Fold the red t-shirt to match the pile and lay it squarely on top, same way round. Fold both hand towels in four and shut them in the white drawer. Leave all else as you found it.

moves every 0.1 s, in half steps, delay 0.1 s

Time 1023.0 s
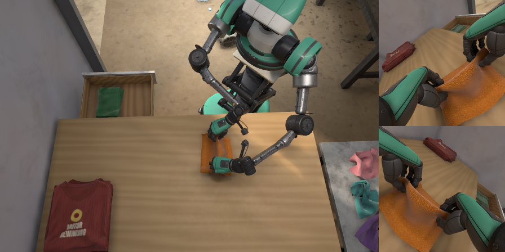C566 R534825373502599485403498477008t516539622i521562625m504562625r487562621l472560609e510774457 L535825340501599516599502485007t516461623i521439625m505439625r488441621l473441609e625785375

R498456504e487460498 L504452502499498501500m500505498
R498452507500498500500e487466501 L503448503499496499500
R497452508501494499500 L503450506499494499500
R497454511501490499500 L505452509499492499500
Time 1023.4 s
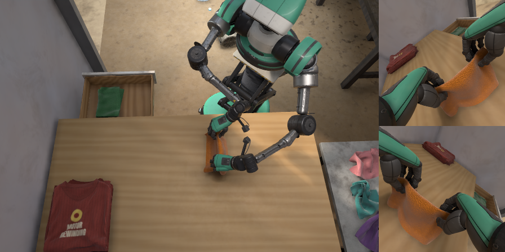C566 R534816374502599484403498476008t516539622i521562625m504562625r487562621l472560609e507768457 L536816341501599516599501487007t516461623i521439625m504439625r488441621l473442609e627782374

R492456515501488499500 L509456513499488499500
R492458521500486497500 L512456519500484497500
R490464525500482497500 L513462526500482497500
R490472528501480499500 L514468528500480497500
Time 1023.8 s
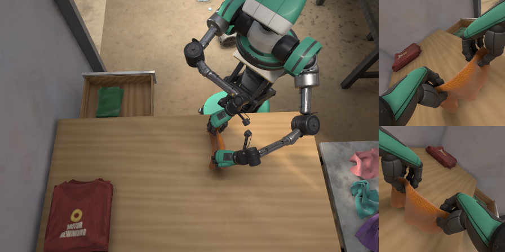C566 R533808377505599484405499468008t517539622i521562625m504562625r487561621l472560609e502765461 L537808344500599515600500495007t516461623i521439625m504439625r488441621l473442609e632780373

R490480528503478500500r500499500 L514478530500478500500
R490484528501478499500 L515482532500478500500
R490488531500478500500 L518488535500478500500
R490492531500480500500t500513495r500499500e466492537 L517490536500478500500e542490502
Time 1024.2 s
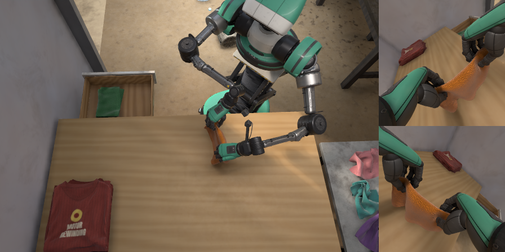C566 R531804382507599486411500454008t517539622i521562625m504562625r487561621l472560609e495764468 L540804350499599515600500509007t515461623i521439625m504439625r488441621l473442609e640780374

R490494533500480500500 L516492539500478500500
R491494532501478499500l501499500 L515492540500478500500
R491496532501478499500r500499500 L515494540500478500500
R491498532500478500500 L516496542500478500500
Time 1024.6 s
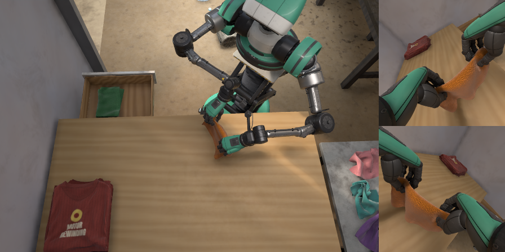C566 R529803388509599487419500441007t517539622i521562625m504561625r487560621l472559609e489763475 L543803358496599515597500524007t515461623i521439625m504439625r488441621l473442609e648779375

R490498533500480500500r500499500 L515496543500478500500
R490498533501480501500r500499500e477512543 L515496543500478500500
R491498532501480501500m500496499 L513498545500478500500
R491500532500480500500r500498500 L513500545500478497500
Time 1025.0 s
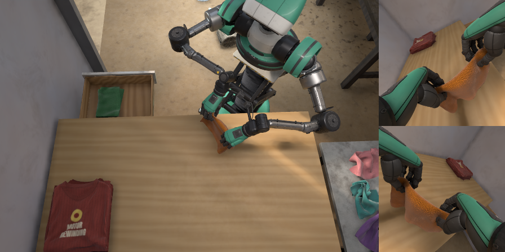C566 R527802396511599489429500429007t518539622i521562625m504561625r487559621l473559609e484765483 L545802368493599514592501539007t514461623i521439625m504439625r488441621l473442609e653778376

R493500534501480499500 L513500545500480497500
R493500534501480499500m501496498 L513498545500480500500
R491498532500480500500t499513495r500498499 L513498545500480500500
R493500531500482500500 L513498545500480500500
